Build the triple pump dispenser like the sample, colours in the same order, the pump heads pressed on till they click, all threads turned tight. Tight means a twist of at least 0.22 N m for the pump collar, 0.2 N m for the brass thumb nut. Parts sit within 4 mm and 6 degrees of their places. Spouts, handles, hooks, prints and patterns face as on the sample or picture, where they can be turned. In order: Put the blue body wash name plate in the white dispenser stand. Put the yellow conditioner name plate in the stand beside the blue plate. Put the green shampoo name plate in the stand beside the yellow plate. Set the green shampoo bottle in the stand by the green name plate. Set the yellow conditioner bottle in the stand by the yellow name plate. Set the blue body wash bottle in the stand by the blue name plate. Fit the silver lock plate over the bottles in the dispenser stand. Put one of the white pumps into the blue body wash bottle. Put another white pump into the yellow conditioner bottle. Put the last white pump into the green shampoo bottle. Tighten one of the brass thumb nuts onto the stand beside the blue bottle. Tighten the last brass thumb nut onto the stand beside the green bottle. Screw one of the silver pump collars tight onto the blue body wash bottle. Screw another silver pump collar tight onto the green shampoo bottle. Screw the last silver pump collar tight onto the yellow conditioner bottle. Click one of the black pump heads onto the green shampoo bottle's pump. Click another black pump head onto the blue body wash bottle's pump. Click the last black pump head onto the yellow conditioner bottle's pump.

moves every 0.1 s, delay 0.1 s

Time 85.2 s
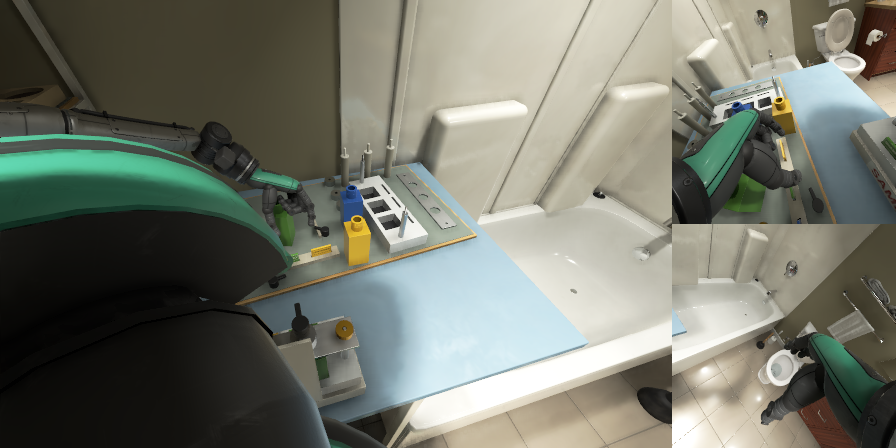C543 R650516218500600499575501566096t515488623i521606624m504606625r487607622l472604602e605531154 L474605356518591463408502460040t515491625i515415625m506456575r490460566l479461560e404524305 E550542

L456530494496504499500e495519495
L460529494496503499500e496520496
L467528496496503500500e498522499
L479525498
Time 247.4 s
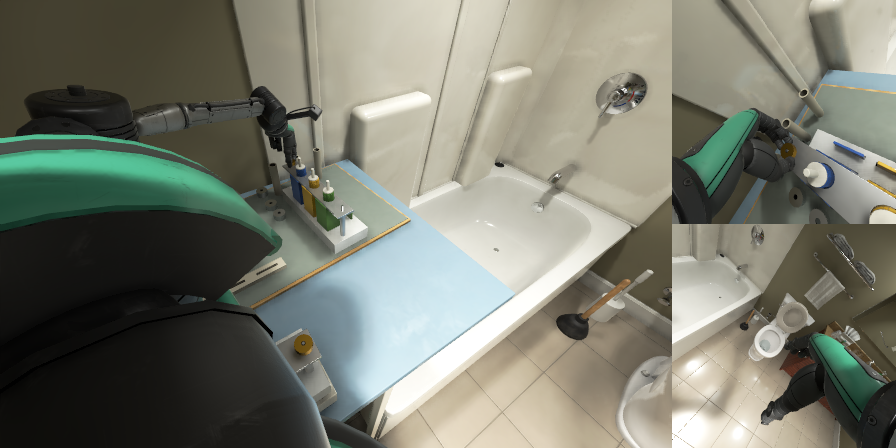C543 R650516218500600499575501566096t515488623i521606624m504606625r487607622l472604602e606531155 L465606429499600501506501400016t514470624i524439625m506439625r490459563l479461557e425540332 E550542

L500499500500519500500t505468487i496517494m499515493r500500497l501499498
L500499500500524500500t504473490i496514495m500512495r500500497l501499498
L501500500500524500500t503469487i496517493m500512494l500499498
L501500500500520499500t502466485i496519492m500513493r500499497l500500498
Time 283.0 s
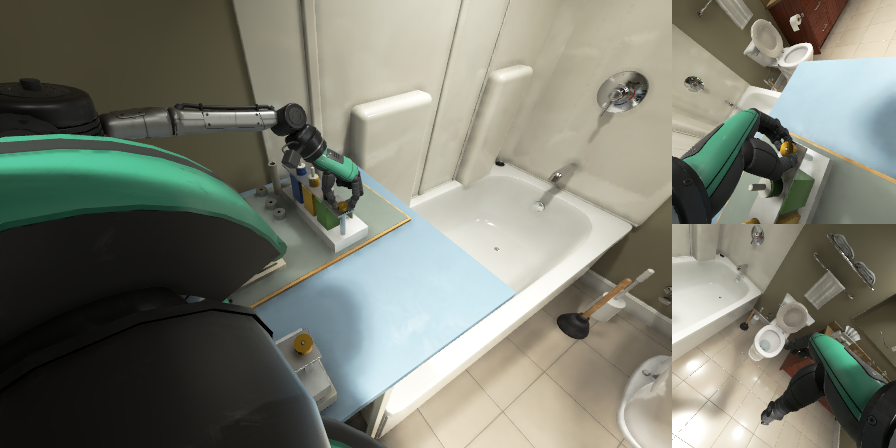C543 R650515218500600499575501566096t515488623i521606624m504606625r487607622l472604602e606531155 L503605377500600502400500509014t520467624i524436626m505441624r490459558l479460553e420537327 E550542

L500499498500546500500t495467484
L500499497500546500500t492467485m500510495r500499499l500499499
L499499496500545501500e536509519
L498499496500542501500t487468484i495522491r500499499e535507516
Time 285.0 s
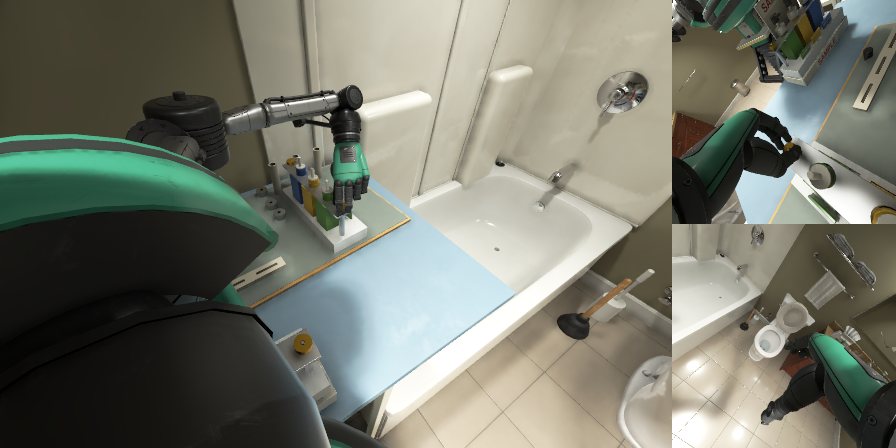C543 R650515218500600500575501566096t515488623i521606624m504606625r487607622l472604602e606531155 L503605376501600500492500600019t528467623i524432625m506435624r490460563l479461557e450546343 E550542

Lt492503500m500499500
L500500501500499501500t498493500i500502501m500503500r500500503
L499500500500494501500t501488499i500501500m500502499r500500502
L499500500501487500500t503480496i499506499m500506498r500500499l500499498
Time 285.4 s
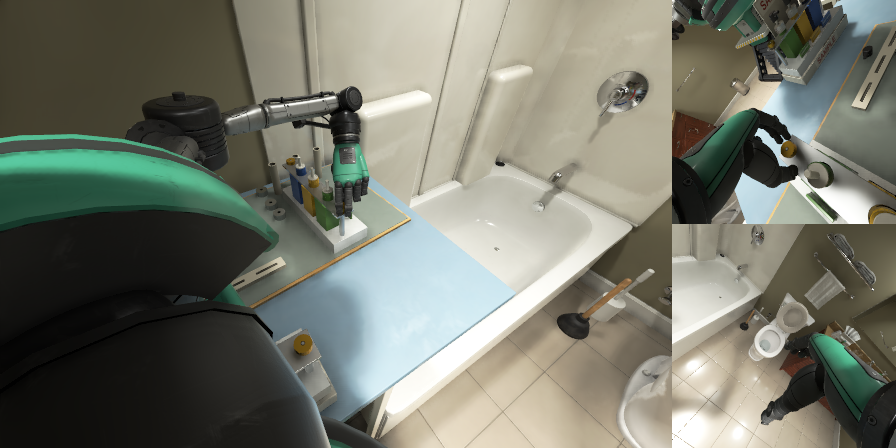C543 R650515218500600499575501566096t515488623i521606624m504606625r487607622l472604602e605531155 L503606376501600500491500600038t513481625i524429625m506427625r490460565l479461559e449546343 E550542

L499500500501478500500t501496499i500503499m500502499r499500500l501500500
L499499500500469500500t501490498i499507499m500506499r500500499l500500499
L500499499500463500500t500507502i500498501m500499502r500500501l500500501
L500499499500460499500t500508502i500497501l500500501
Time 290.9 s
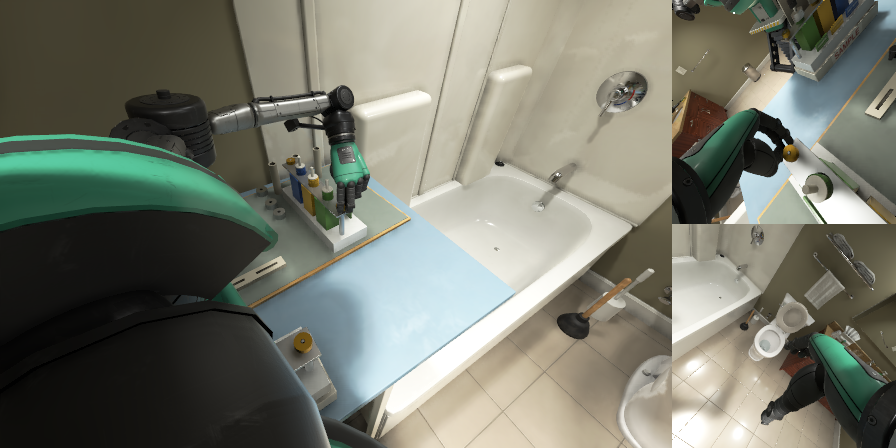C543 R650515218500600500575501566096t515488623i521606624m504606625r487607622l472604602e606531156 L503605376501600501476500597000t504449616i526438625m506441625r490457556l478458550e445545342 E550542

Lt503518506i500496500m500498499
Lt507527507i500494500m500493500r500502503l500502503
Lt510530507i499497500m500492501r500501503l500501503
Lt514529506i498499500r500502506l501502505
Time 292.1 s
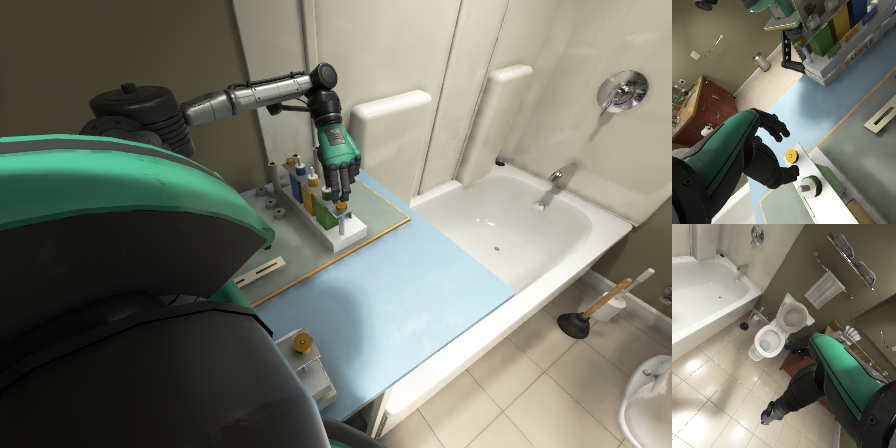C543 R650515218500600499575501566096t515488623i521606624m504606625r487607622l472604602e606531155 L497594376501600501459499591046t515484624i524423625m507423625r490459565l478461558e437542339 E550542

L478497500499481500500l500500501
L478498500500481500500
L478499500500481500500
L477501500500481500500
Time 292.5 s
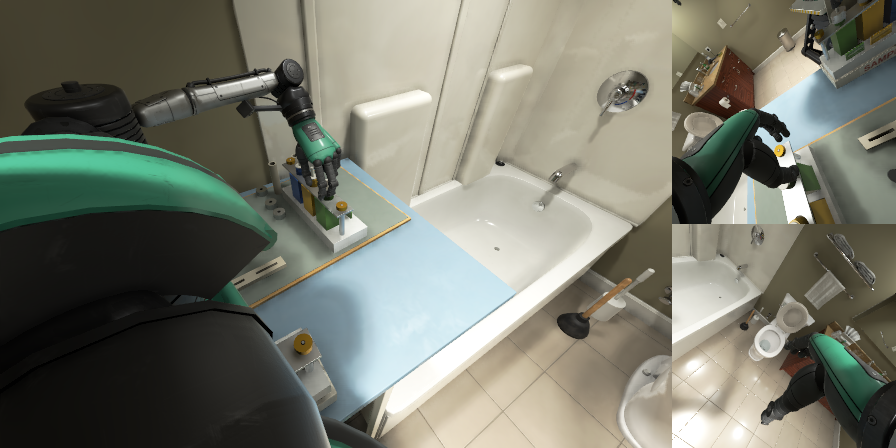C543 R650515218500600499575501566096t515488623i521606624m504606625r487607622l472604602e606531155 L487592376501600501435500576046t515484624i524423625m507423625r490460566l479461559e425539331 E550542

L477501500500481500500
L477501500500481500500
L478501500500481500500
L478502500500481500500
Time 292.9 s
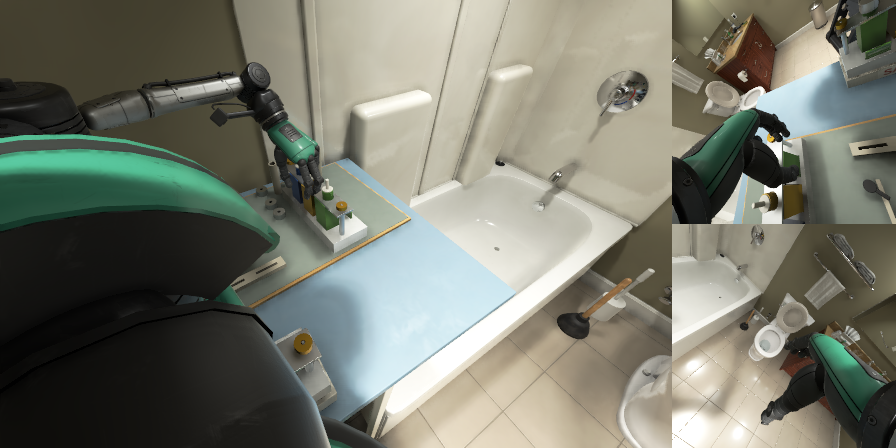C543 R650515218500600499575501566096t515488623i521606624m504606625r487607622l472604602e606531155 L477593376500600501416499554046t515484624i524423625m507423625r490460566l479461560e416536323 E550542

L477502501500481500500
L477501502500481500500e484497478
L478501503500481500500
L479501505500481500500
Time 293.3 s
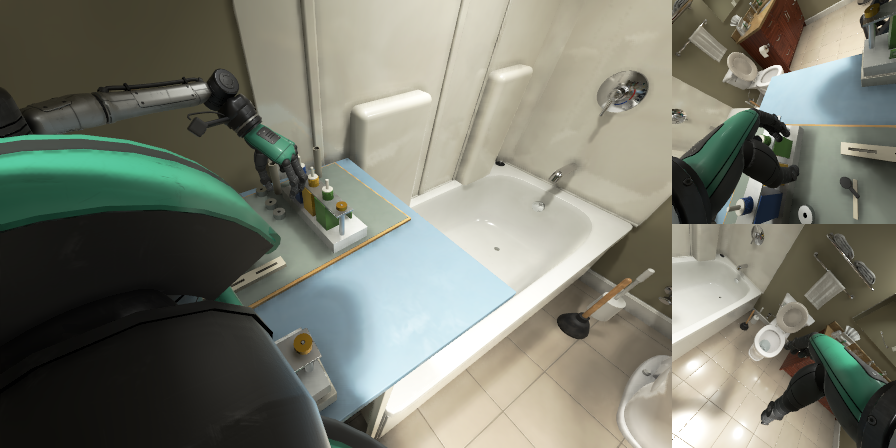C543 R650515218500600499575501566096t515488623i521606624m504606625r487607622l472604602e606531155 L467594376500600501404499527046t515484624i524423625m507423625r490460566l479461560e408533314 E550542

L479502506500481500500
L479502508500481500500
L479502509500481500500
L480502511501481500500
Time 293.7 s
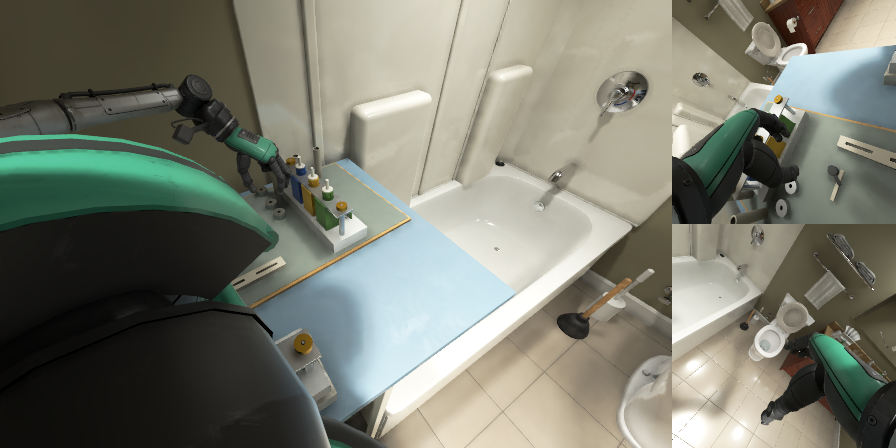C543 R650515218500600499575501566096t515488623i521606624m504606625r487607622l472604602e606531155 L458595379500600501400500498046t515484624i524423625m507423625r490460566l479461560e404532306 E550542

L482502513501481500500
L483502514500481500500
L485502516500481500500
L486502517500480500500
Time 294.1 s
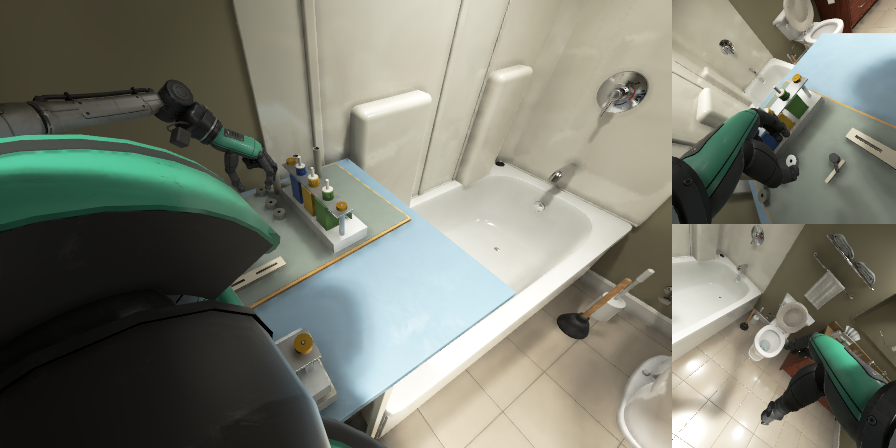C543 R650515218500600499575501566096t515488623i521606624m504606625r487607622l472604602e606531155 L450595384500600501405500470046t515484624i524423625m507423625r490460566l479461560e402530302 E550542

L487501518500481500500
L489501519501481501500
L491502520501481501500
L493502521500481500500
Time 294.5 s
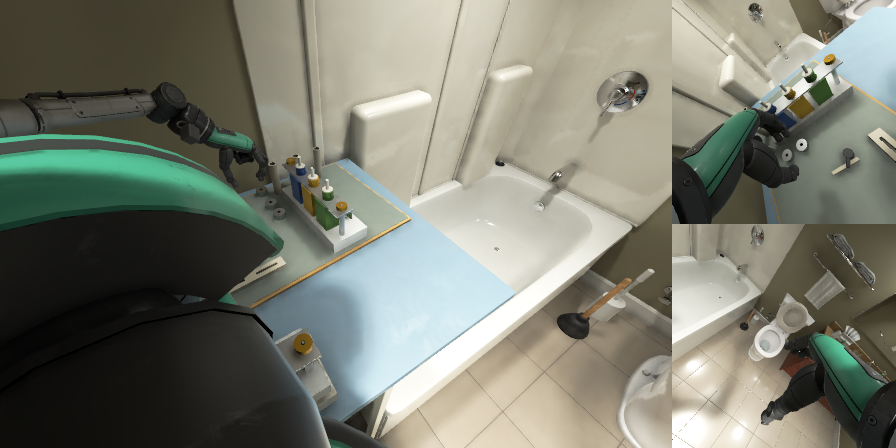C543 R650515218500600499575501566096t515488623i521606624m504606625r487607622l472604602e606531155 L444596392499600501418500443046t515484624i524423625m507423625r490460566l479461560e403528302 E550542

L494501522500481500500
L495501522501481500500
L496502522501481500500
L496502522500481500500
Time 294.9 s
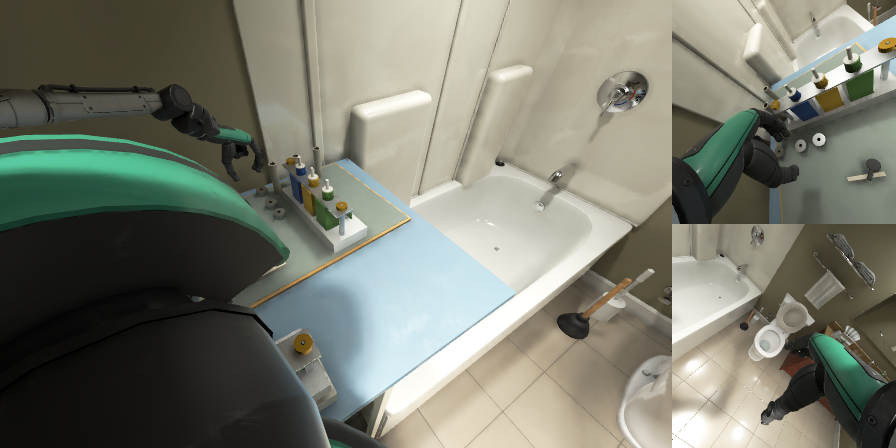C543 R650515218500600499575501566096t515488623i521606624m504606625r487607622l472604602e606531155 L441597401499600501437500422046t515484624i524423625m507423625r490460566l479461560e405525306 E550542

L497502521500481500500
L497504521501480501500
L497505522501480501500
L497507522500481500500
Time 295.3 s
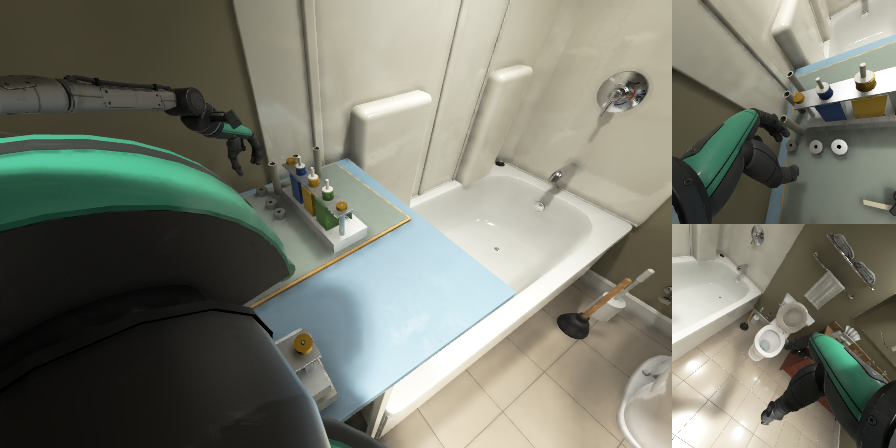C543 R650515218500600499575501566096t515488623i521606624m504606625r487607622l472604602e606531155 L440598411499600501462501408046t515484624i524423625m507423625r490460566l479461560e409522312 E550542

L497509522500481500500
L497512522501480500500
L497514522501480500500
L497520522500481500500
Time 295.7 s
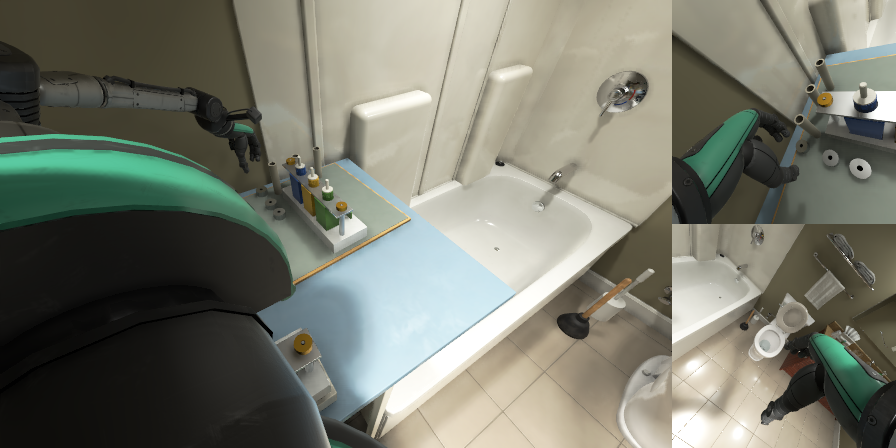C543 R650515218500600499575501566096t515488623i521606624m504606625r487607622l472604602e606531155 L438602421499600501490501401046t515484624i524423625m507423625r490460566l479461560e415523320 E550542

L496528523500481500500
L497536520500482501500
L498544515500486501500
L499542510501491501500
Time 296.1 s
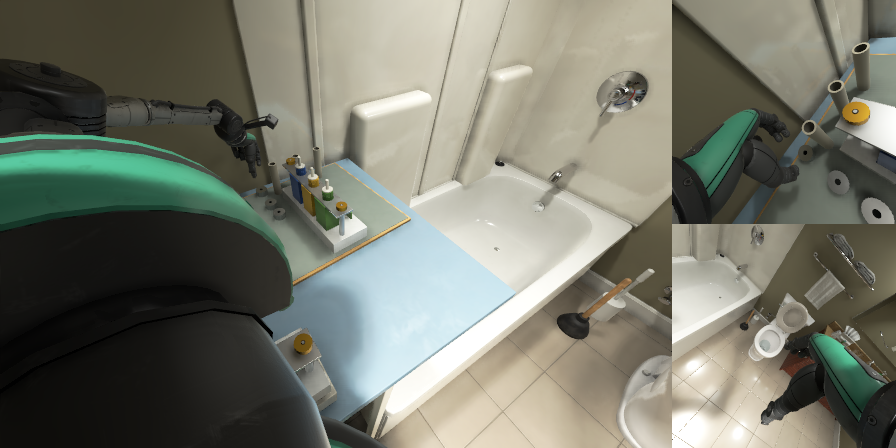C543 R650515218500600499575501566096t515488623i521606624m504606625r487607622l472604602e606531155 L437613430499600500518500402046t515484624i524423625m507423625r490460566l479461560e422535329 E550542

L499534504
L499520501
L500508500
hold
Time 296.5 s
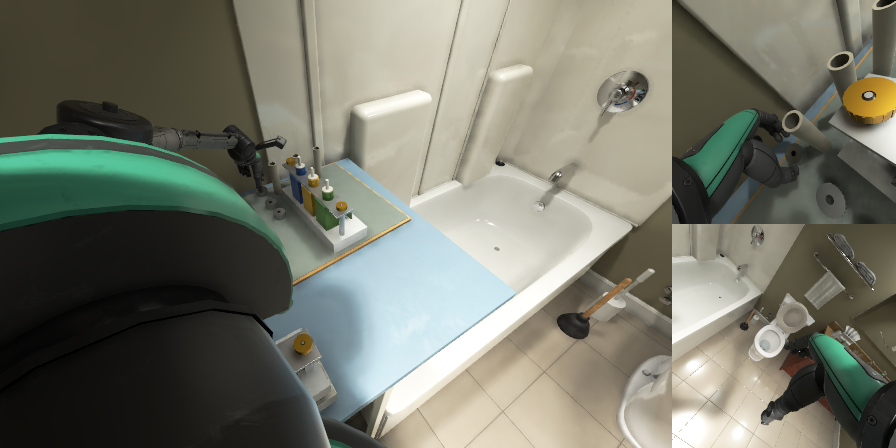C543 R650515218500600499575501566096t515488623i521606624m504606625r487607622l472604602e606531155 L436628433499600501525501403046t515484624i524423625m507423625r490460566l479461560e427545332 E550542

hold
hold
L500506500
L500513500500499499500
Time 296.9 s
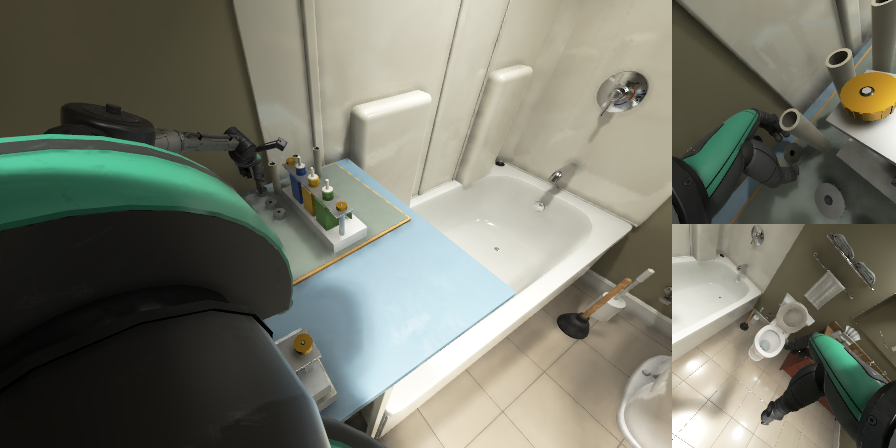C543 R650515218500600499575501566096t515488623i521606624m504606625r487607622l472604602e606531155 L436628433499600501525502403046t515484624i524423625m507423625r490460566l479461560e427546333 E550542

L500515500
L499512500
hold
hold
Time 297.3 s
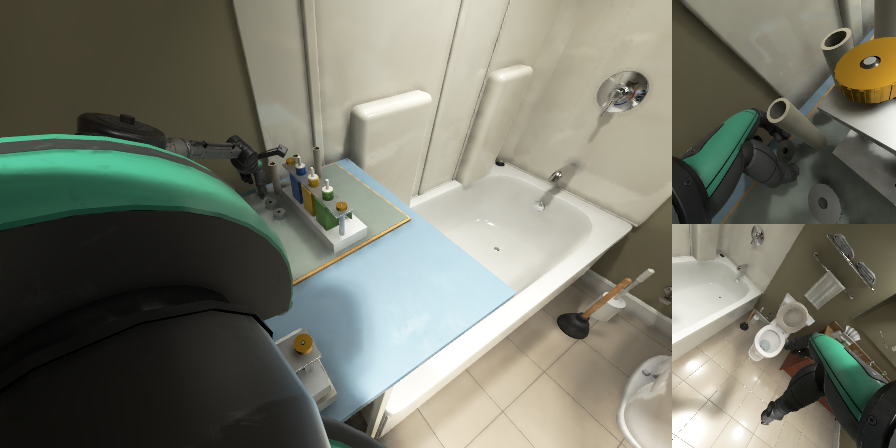C543 R650515218500600499575501566096t515488623i521606624m504606625r487607622l472604602e606531155 L436634433500600501526501403046t515484624i524423625m507423625r490460566l479461560e429549333 E550542

L500499500
Lt500495500i500505500m500505500
hold
L500500500t500495500i500505500m500505500
Lt500496500i500505500m500505500
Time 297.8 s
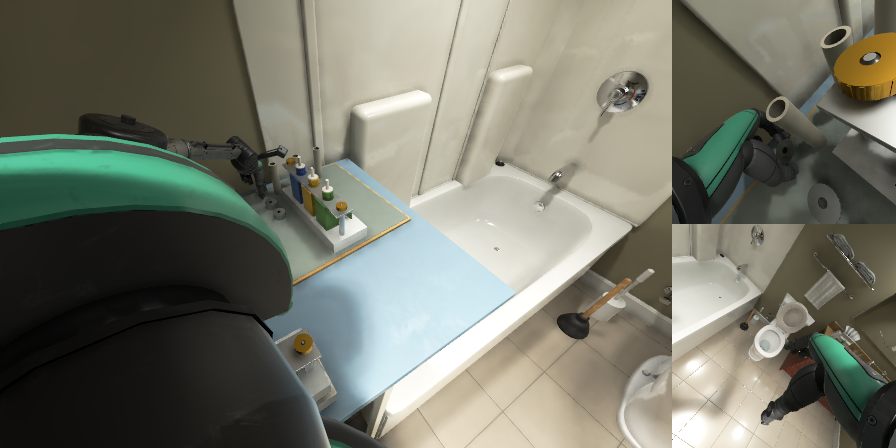C543 R650515218500600499575501566096t515488623i521606624m504606625r487607622l472604602e606531155 L436634433499600501526501403039t515480625i524427625m506426625r490460566l479461560e429549334 E550542

Lt500496500i500505500m500505500
Lt500496500i500505500m500505500
Lt500499500i500501500m499500500
Lt501493498i499502499m500502499r500500499l500500499
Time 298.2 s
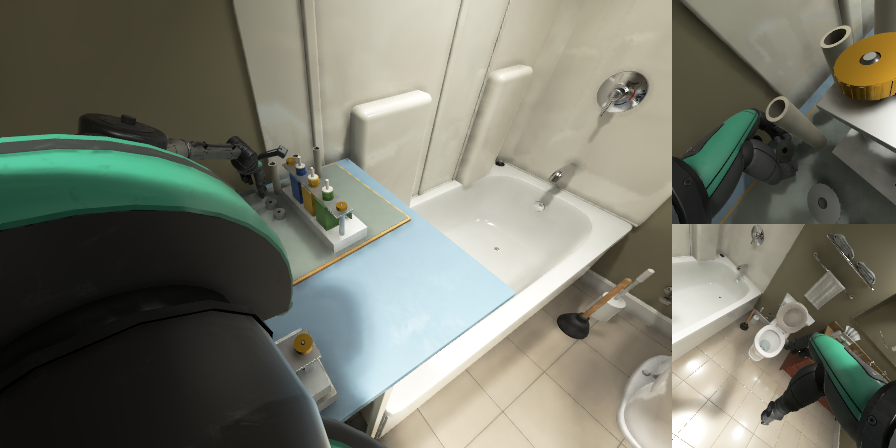C543 R650515218500600499575501566096t515488623i521606624m504606625r487607622l472604602e606531155 L436634433500600501526501403031t515478625i524431626m506431625r490460566l479461560e429549334 E550542

Lt501487497i499505498m500504498r500500497l500500497
Lt501485496i499507498m500506498l501500497
Lr500500497
Li499508498m500507498r500500497l501499498
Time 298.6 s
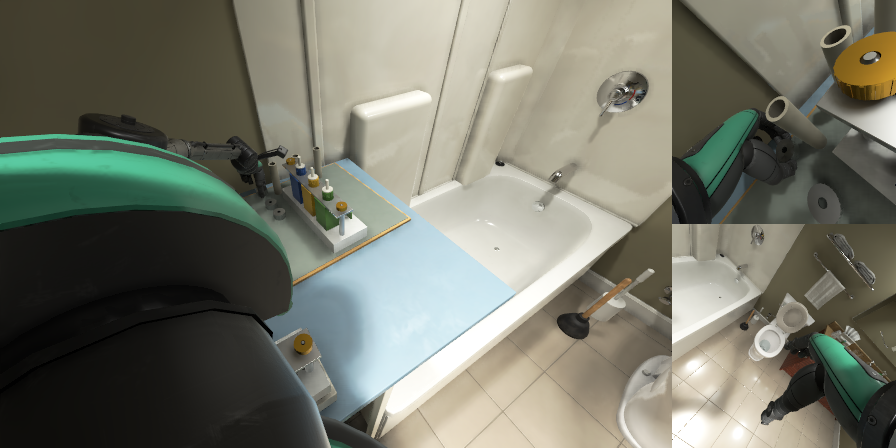C543 R650515218500600499575501566096t515488623i521606624m504606625r487607622l472604602e606531155 L436634433499600501526501403029t515476624i524431625m506431625r490460564l479461557e429549333 E550542

Lt501487497l501499498
Lr500500497l500500498
Ll500500498
L500494500500499500500r500499497l500500498
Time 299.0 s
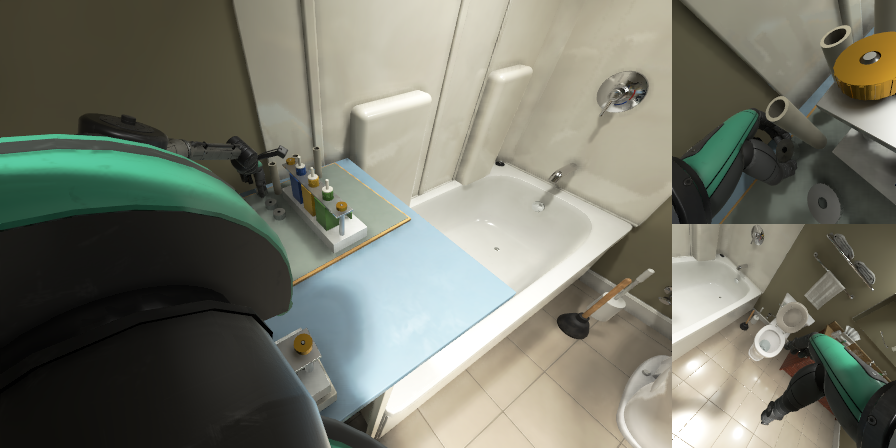C543 R650515218500600499575501566096t515488623i521606624m504606625r487607622l472604602e606531155 L436634433499600501526501403029t515476624i524432625m506432625r490460560l479460554e429549333 E550542

L500484500500498500500
L500471500500496500500r500499498l500499498
L501460499500493500500
L503452498500490501500
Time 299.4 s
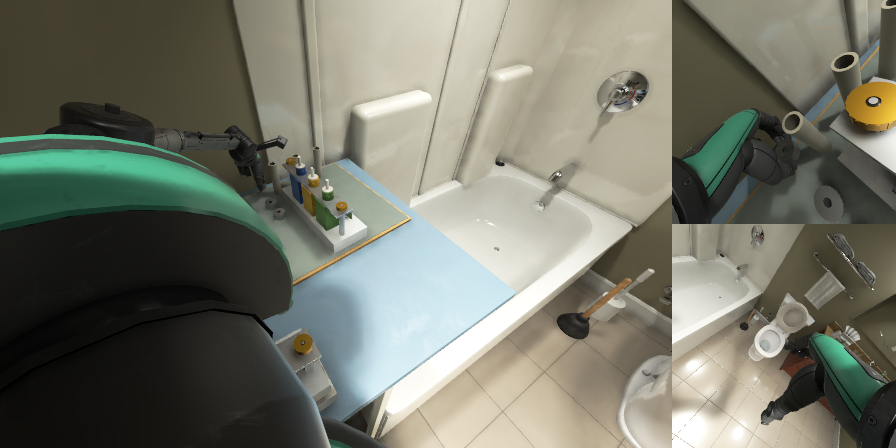C543 R650515218500600499575501566096t515488623i521606624m504606625r487607622l472604602e606531155 L436626433499600501531501405029t515476624i524432625m506432625r490459557l478459552e427545333 E550542

L506448497500489501500r500499499l500499499
L511449495499490500500
L517451493499490500500
L525456490500489500500r499499499
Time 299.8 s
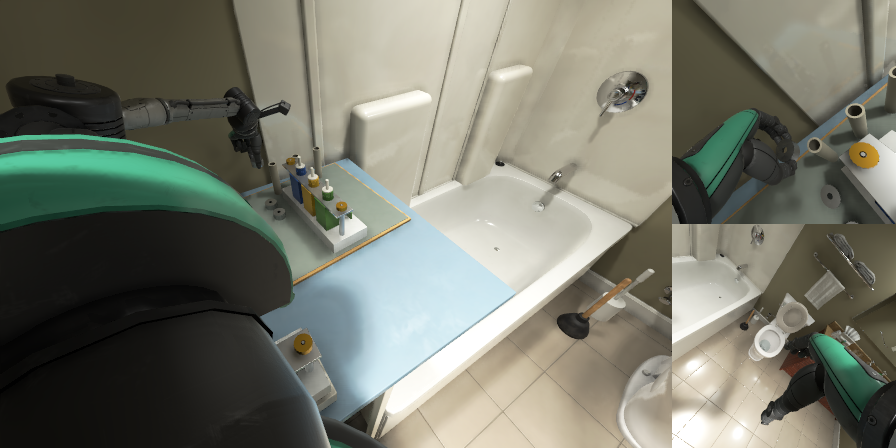C543 R650515218500600499575501566096t515488623i521606624m504606625r487607622l472604602e606531155 L440604431499600501545502411029t515476624i524432625m506432625r490458556l478458551e424537330 E550542

L533463486500489500500
L540473483499490500500
L546482481499490500500
L548489480499489500500
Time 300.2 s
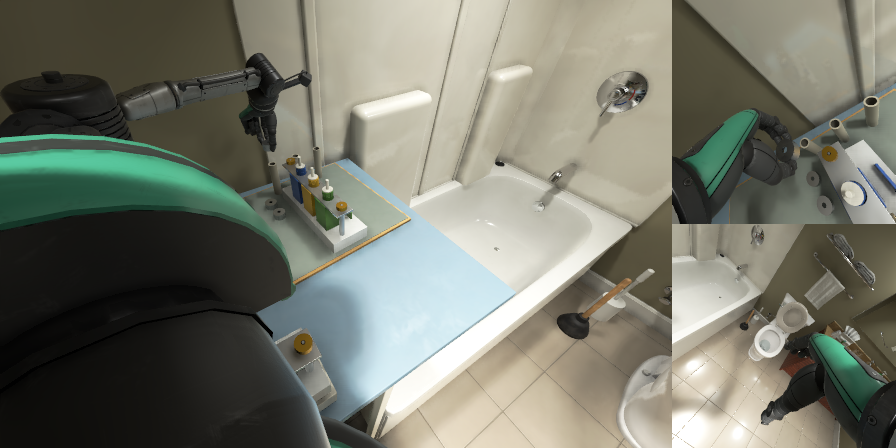C543 R650515218500600499575501566096t515488623i521606624m504606625r487607622l472604602e606531155 L455589425499600501559502419029t515476624i524432625m506432625r490457556l478458551e424536331 E550542

L546493480499490500500
L538499484499492500500
L524509490500494500500
L511511495
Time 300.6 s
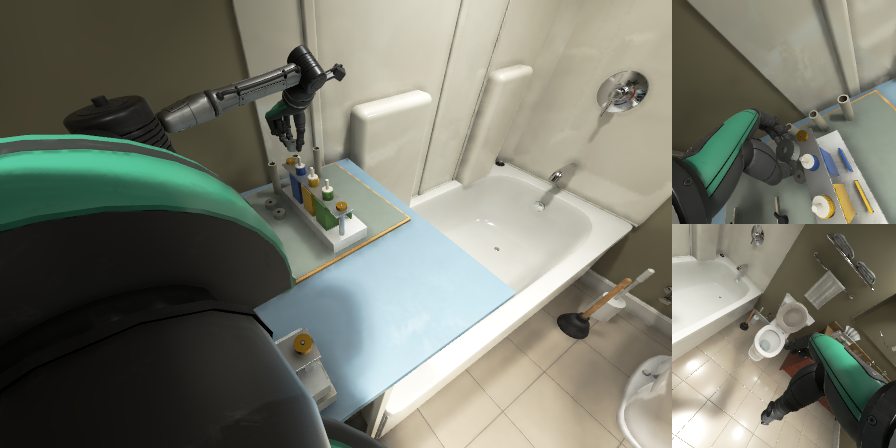C543 R650515218500600499575501566096t515488623i521606624m504606625r487607622l472604602e606531155 L472587418499600501570502428029t515476624i524432625m506432625r490457556l478458551e432544336 E550542

L503507498
L501502500499500500500
hold
hold
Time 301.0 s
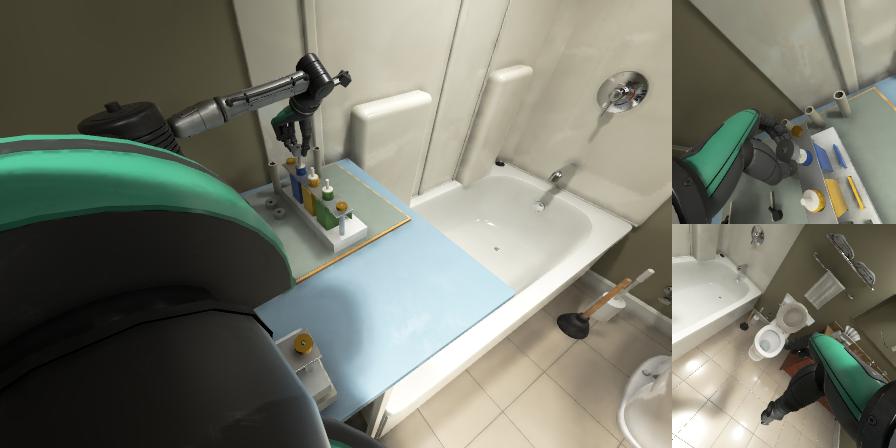C543 R650515218500600499575501566096t515488623i521606624m504606625r487607622l472604602e606531155 L474590417498600501571502430029t515476624i524432625m506432625r490457556l478458551e434547337 E550542

L500505500499500501500
L499510500
L499513500499500501500
L500512500
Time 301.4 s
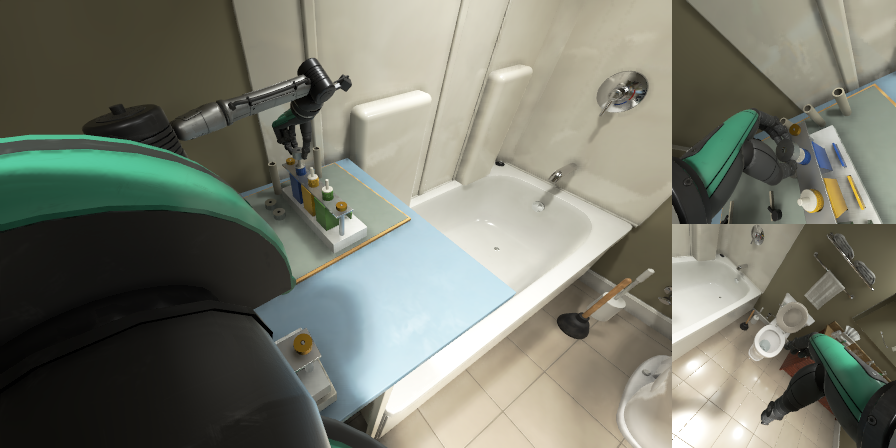C543 R650515218500600499575501566096t515488623i521606624m504606625r487607622l472604602e606531155 L474593417497600500571502430029t515476624i524432625m506432625r490457556l478458551e434547337 E550542

L501509500
L500506499
L500505499
L500505500
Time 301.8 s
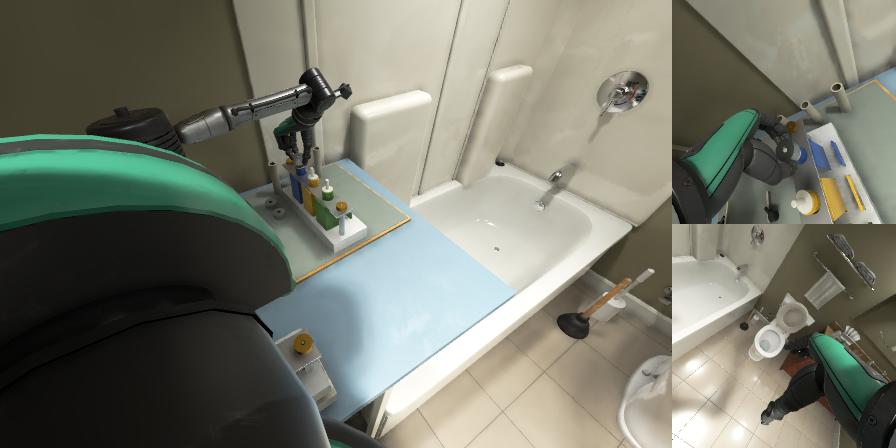C543 R650515218500600499575501566096t515488623i521606624m504606625r487607622l472604602e606531155 L474597417497600499571502430029t515476624i524432625m506432625r490457556l478458551e435548337 E550542

hold
hold
hold
L500503500501500500500
L500506499501500501500
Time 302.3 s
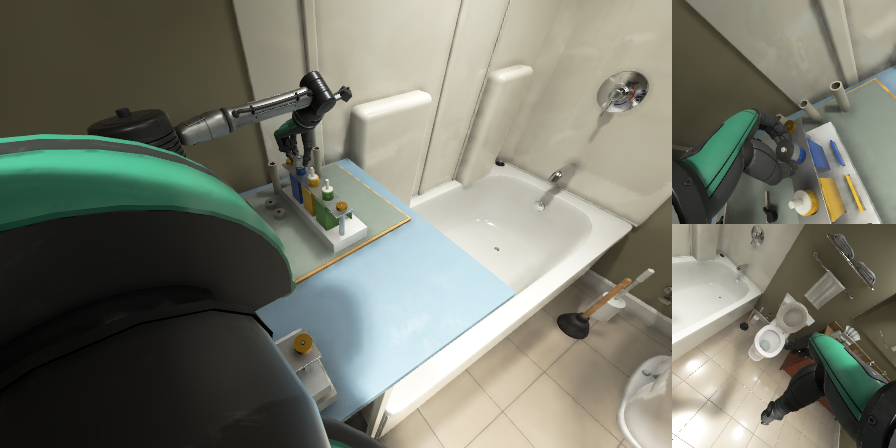C543 R650515218500600499575501566096t515488623i521606624m504606625r487607622l472604602e606531155 L474598417497600499571502430029t515476624i524432625m506432625r490457556l478458551e435549337 E550542

L500507499501500501500
L500506500501501501500
L500504500500506500500
L500501500500513499500
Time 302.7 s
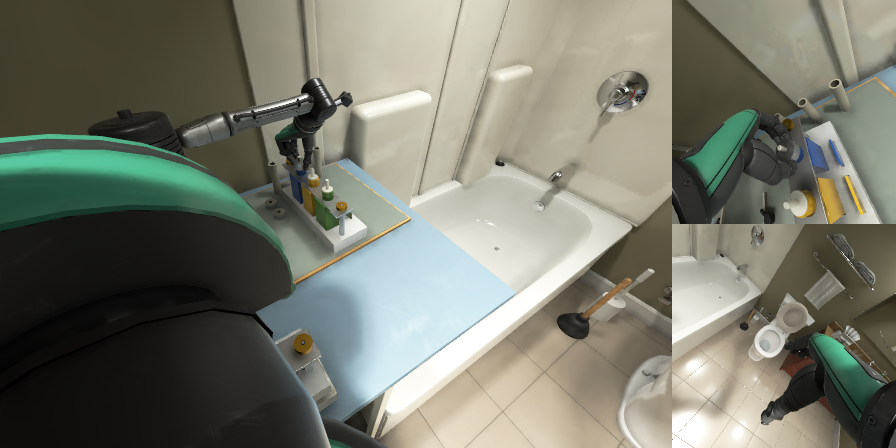C543 R650515218500600499575501566096t515488623i521606624m504606625r487607622l472604602e606531155 L474600417496600501571504429029t515476624i524432625m506432625r490457556l478458551e435549337 E550542

L499500500500522498500
L499500500499531498500
L500500500499537498500
L500500500499540498500
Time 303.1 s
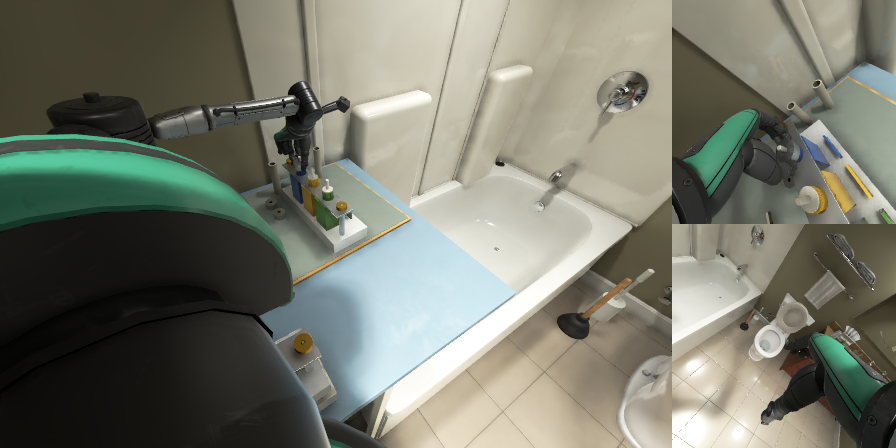C543 R650515218500600499575501566096t515488623i521606624m504606625r487607622l472604602e606531155 L474601417498600501545502411029t515476624i524432625m506432625r490457556l478458551e427541333 E550542

L500500500500539499500
L500500500500534499500e489485489
L500499500500526499500
L500499501500517499500t499490498i499506499m500505498
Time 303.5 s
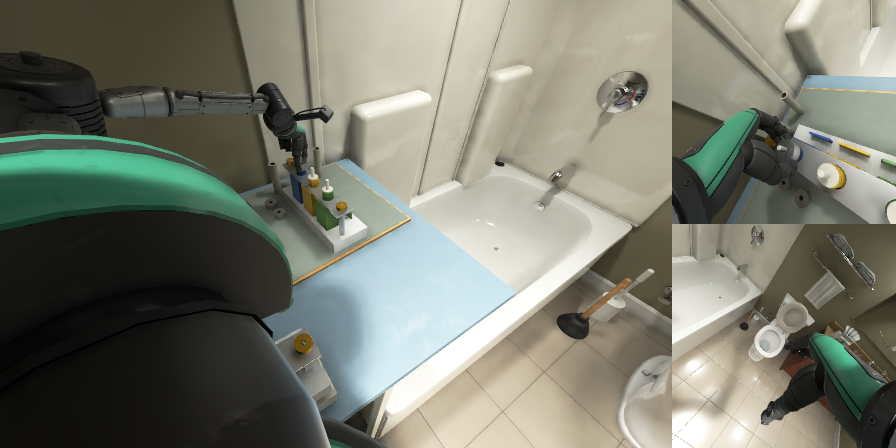C543 R650515218500600499575501566096t515488623i521606624m504606625r487607622l472604602e606531155 L474601417499600501490501400029t515476624i524432625m506432625r490457556l478458551e421531328 E550542

L500499500500509500500t500497500i500502500m500502500
Lt500501500i500499500m500499500
Li500498500m500498500
Lt500501500i500498500m500498500
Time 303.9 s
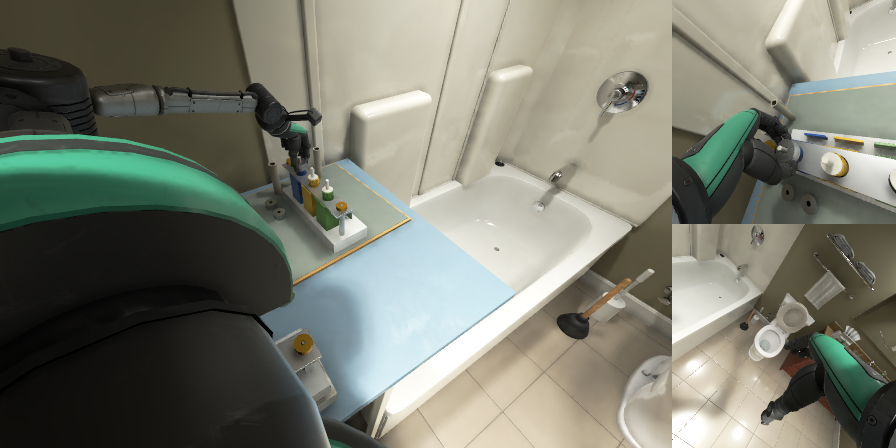C543 R650515218500600499575501566096t515488623i521606624m504606625r487607622l472604602e606531155 L474601417499600501474501403032t515478624i524430625m506431625r490457556l478458551e420530327 E550542

L500500500t500502500i500498500m500498500
Lt500506500i500495500m500494500r500501501l500501501
Lt500507500i500493500m500492500r500501502
Lt500505500i500494500r500500505l501502505
Lr500501504l501501503
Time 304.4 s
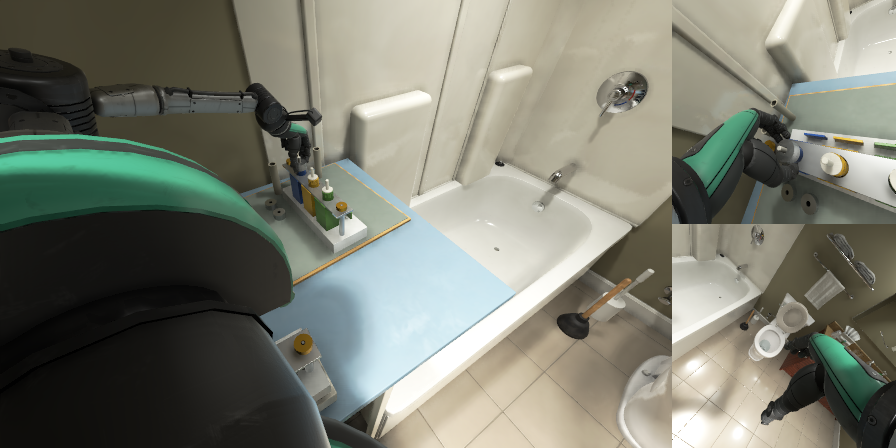C543 R650515218500600499575501566096t515488623i521606624m504606625r487607622l472604602e606531155 L474601417499600501474501403043t515483624i524425625m506425625r490458557l478459551e420530327 E550542

Lr500501507l501501506
hold
Lr500501504l500501504
Lr500500502
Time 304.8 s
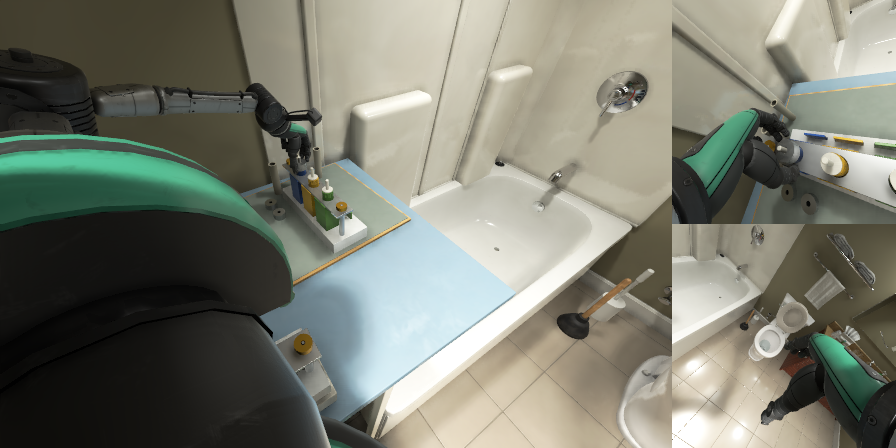C543 R650515218500600499575501566096t515488623i521606624m504606625r487607622l472604602e606531155 L474601417499600501474501403048t515485624i524422625m506422625r490459564l479461558e420530327 E550542

Lr500500501
hold
Ll501500500
L501499501
L502497508
L503495514
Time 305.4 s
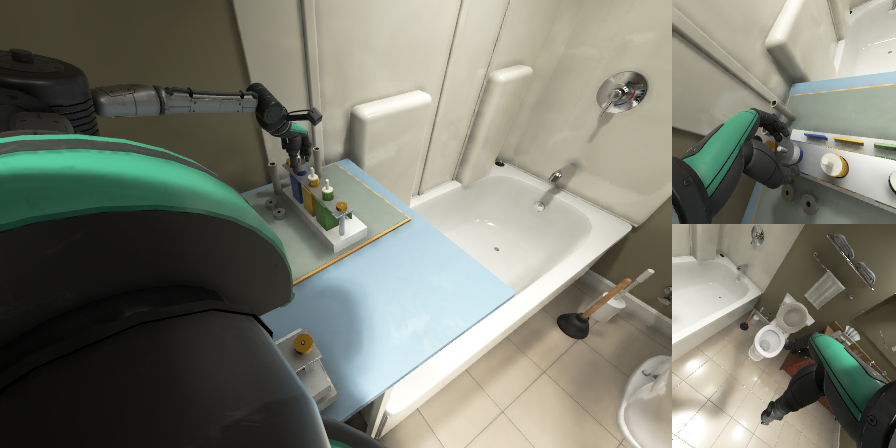C543 R650515218500600499575501566096t515488623i521606624m504606625r487607622l472604602e606531155 L474600418499600501474501403049t515485624i524422625m506422625r490460566l479461560e420530327 E550542

L499496513
L495498510
L493498510t499493500
L494499511t498490500
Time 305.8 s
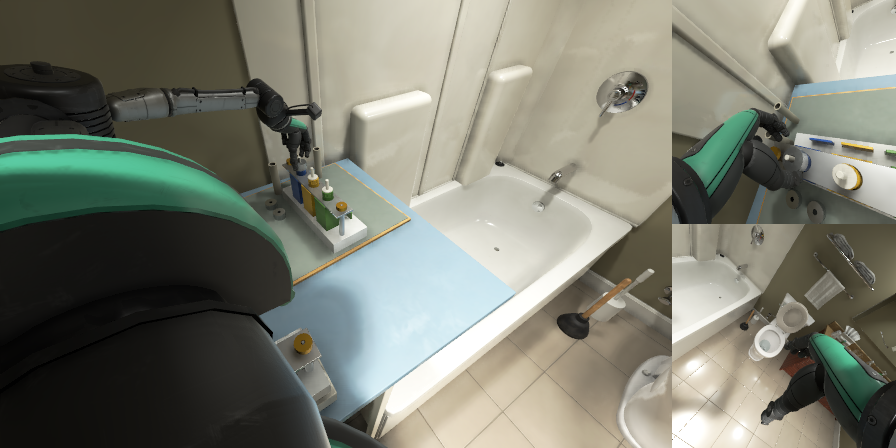C543 R650515218500600500575501566096t515488623i521606624m504606625r487607622l472604602e606531155 L473600422499600501474500403057t517493625i524422625m506422625r490460566l479461560e422533329 E550542

L498499512t498487499
L502499513t500486499
L506499512t502486499
L509499509t505488499
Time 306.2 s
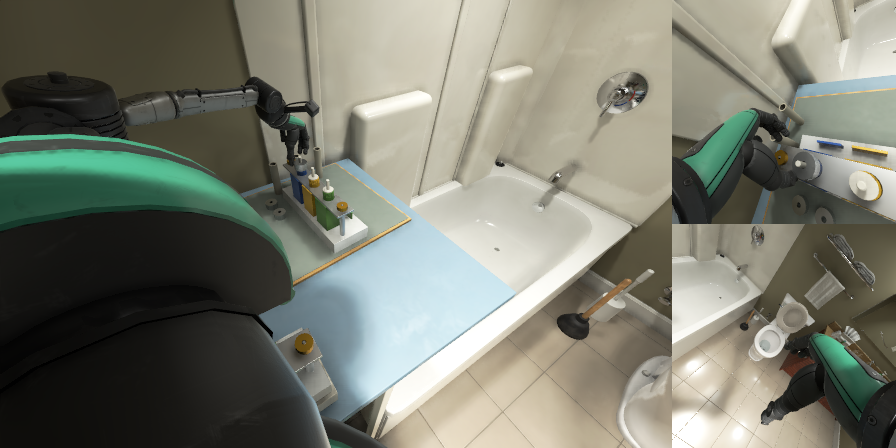C543 R650515218500600499575500566096t515488623i521606624m504606625r487607622l472604602e606531155 L472600427499600501474501403051t510487624i524422625m506422625r490460566l479461560e424536331 E550542

L512499505t507491500
L513500502
L513500499t508500501
L512500496t507503501
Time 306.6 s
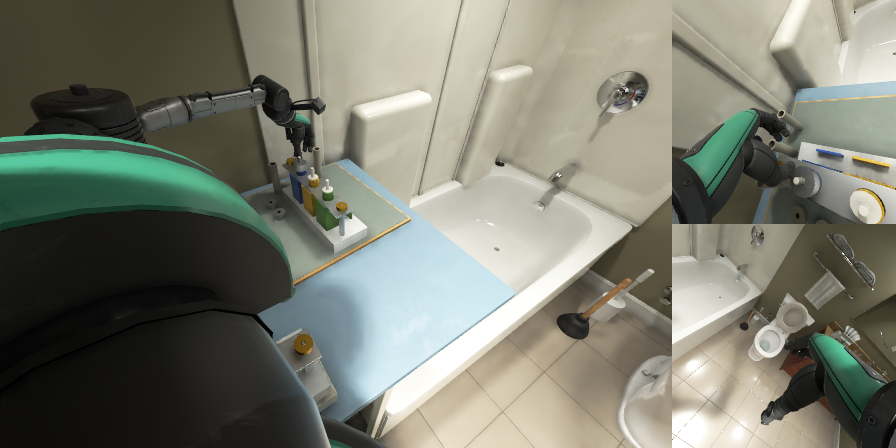C543 R650515218500600499575501566096t515488623i521606624m504606625r487607622l472604602e606531155 L476600429499600501474501403040t513476623i524422625m506422625r490460566l479461560e427540333 E550542

L509500493t506506501
L507500491t504508501
L504501489t502510501
L501501488t500511501
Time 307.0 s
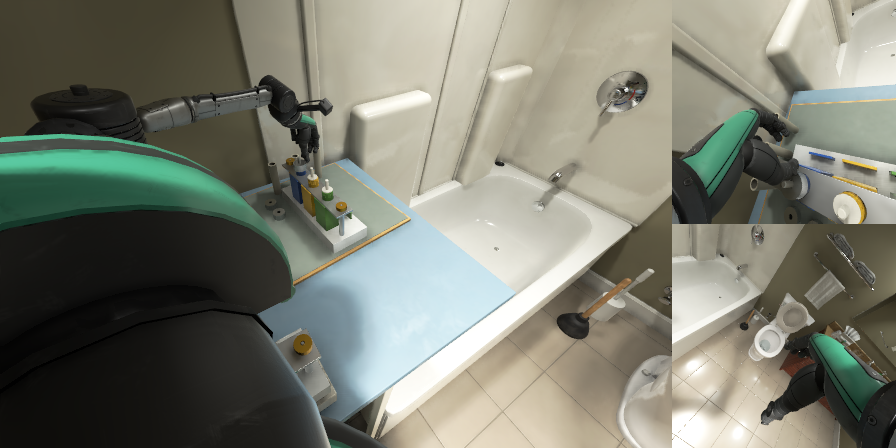C543 R650515218500600499575501566096t515488623i521606624m504606625r487607622l472604602e606531155 L480599426499600501474501403039t519476624i524422625m506422625r490460566l479461560e427540332 E550542

L497500489t498513501
L494500490t496513501
L490501491t494511500
L488501494t493509500
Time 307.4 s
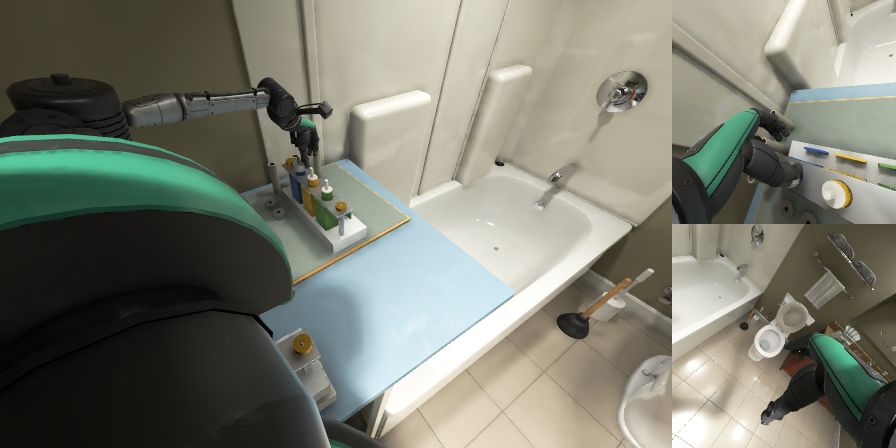C543 R650515218500600499575501566096t515488623i521606624m504606625r487607622l472604602e605531155 L479599422500600501475501403049t521485625i524422625m506422625r490460566l479461560e424537331 E550542

L487501498t492506500
L487500501t491501500
L488500504t492497499
L491500507t495494499
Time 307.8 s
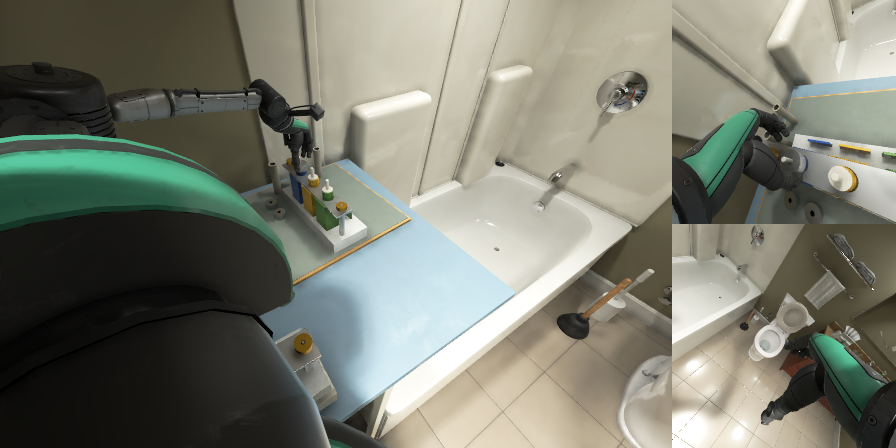C543 R650515218500600499575501566096t515488623i521606624m504606625r487607622l472604602e606531155 L474600422499600501475501403058t514494625i524422625m506422625r490460566l479461560e422534329 E550542

L495501509t498493500
L498500510t500492500
L500499511t502491500
L504500511t504491500
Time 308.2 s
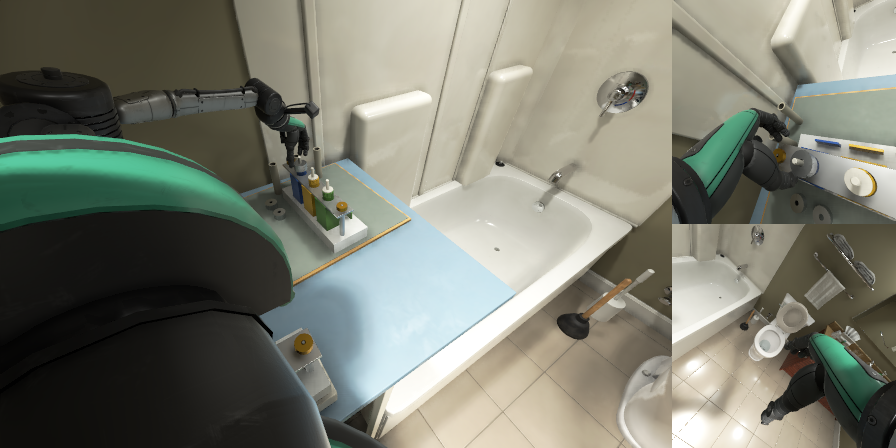C543 R650515218500600499575501566096t515488623i521606624m504606625r487607622l472604602e606531155 L472600425499600501474501403054t509491624i524422625m506422625r490460566l479461560e423535330 E550542

L507500509t505491500
L510500507t507491500
L512500503t508493500
L513500500t509496500
